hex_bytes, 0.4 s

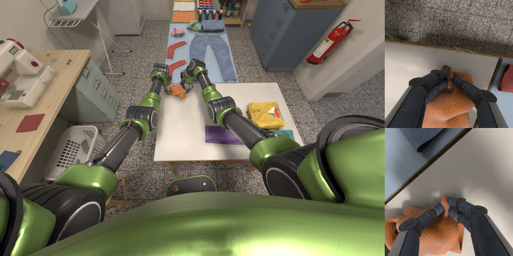R -40 718 686, -3 100 2, 86 3 -51, 5, tips 0 -17 146, 12 4 147, -12 5 148. L -179 719 675, 0 100 -2, -6 2 100, 4, tips 0 14 146, 12 -7 147, -12 -7 148. Base. Head -9 63. Camera 1559, 0 89 45, 100 0 0

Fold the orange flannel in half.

8037FC7FF800800800FFF80094A74380071576A8006F57628048017F8800800800FFF8006A17388008F576E80091776D800800800800800
